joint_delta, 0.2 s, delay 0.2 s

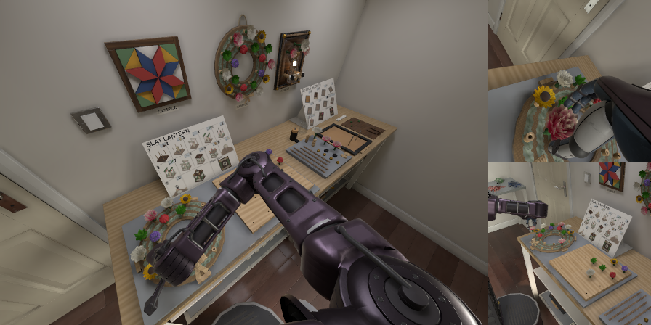R joints 74 11 -112 121 25 -75 91, 348 110 155, 0 0 -100, 82 57 0, 47, tips 12 9 105, 20 69 106, 5 68 105, -8 35 49, -18 35 44. Torso joints 785. Base. Head -26 44. Camera 125 -36 710, 65 -31 -70, -44 -90 0

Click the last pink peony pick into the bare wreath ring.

R474489482469470514506485t500507500i500497500m500496499r500499501l500500500 B500500500
